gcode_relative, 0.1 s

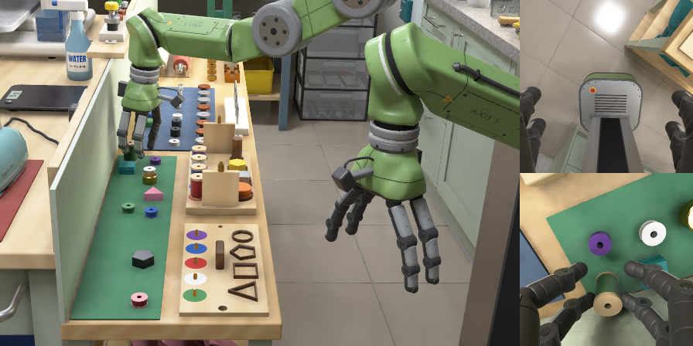R 347 -723 41, 7 -8 -99, 77 63 0, 36, tips 18 -26 147, 18 26 147, -18 20 147, -18 -18 148. L 387 38 162, 0 0 -100, 0 -100 0, 126, tips 18 74 147, 18 -74 147, -18 -74 147, -18 74 147. Base. Camera 1023 626 636, -55 -74 -40, -81 58 4

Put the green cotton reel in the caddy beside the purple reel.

T1 G91 G1 X-0.7 Y1.4 Z9.1 A0.0 B0.0 C-3.0 S35.8
